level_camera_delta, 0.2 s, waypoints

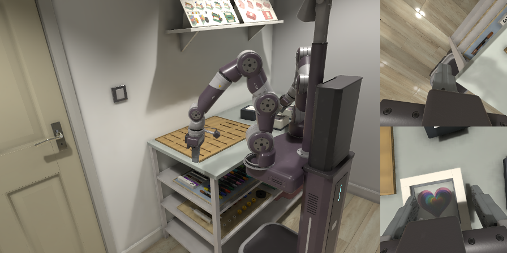R 533 554 1527, -38 84 39, 72 0 70, 90. L -20 536 953, -9 99 3, 36 0 93, 0. Base. Camera 1445, -3 37 93, 100 8 0

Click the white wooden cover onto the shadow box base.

R486502489500499500500 L500500500 B500500500
